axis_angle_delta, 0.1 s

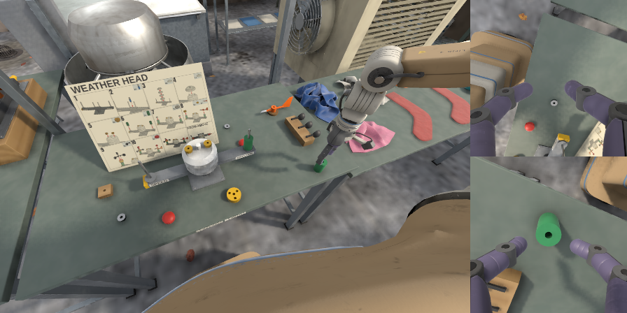R 321 -454 81, 0 0 -100, -34 94 0, 45, tips 0 -31 146, 0 31 146. L 317 412 266, 0 0 -100, 94 34 0, 33, tips 0 25 146, 0 -24 146. Base. Camera 84 -27 598, 55 -22 -81, -37 -93 0

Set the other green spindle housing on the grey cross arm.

right position: 0.0 0.0 -2.2; rotation: -0.24 -0.95 0.21 0.1; gripper: 4.5; thumb: 0.0 0.0 0.0; index: 0.0 -0.1 0.1
left position: 0.0 0.0 0.0; gripper: 3.3
base: 0.0 0.0 0.0
